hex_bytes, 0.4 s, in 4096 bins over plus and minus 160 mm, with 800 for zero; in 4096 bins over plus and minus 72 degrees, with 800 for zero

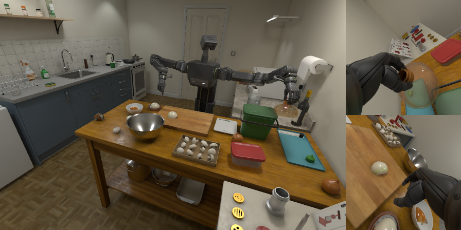R -70 500 1399, 0 100 0, -7 0 -100, 26, tips 13 13 105, 12 65 105, 5 36 62, -9 34 55, -18 32 50. L 704 364 933, -3 98 -17, 15 18 97, 34, tips 13 -16 104, 18 -61 105, 3 -63 105, -10 -56 102, -23 -57 92. Base. Camera 693, 2 46 89, 100 -3 0

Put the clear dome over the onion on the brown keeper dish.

8037FF7FD7FE804800AF88008008008008008008008008008008008008008008007FD800806800800800C358008008008008008008008008008058127F28008008006972C569D
